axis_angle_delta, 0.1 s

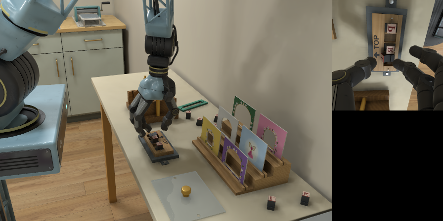R 440 200 873, -7 -1 -100, -99 -14 8, 32, tips 0 -35 177, 30 50 178, 0 21 178, -30 51 178. Camera 274 -733 1378, 19 88 -43, 98 -21 1

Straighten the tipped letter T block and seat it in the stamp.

position: 0.5 0.1 0.4; rotation: -0.15 0.98 -0.15 0.1; gripper: 3.1; thumb: 0.0 0.0 0.0; index: 0.0 0.0 0.0; middle: 0.0 0.0 0.0; ring: 0.0 0.0 0.0
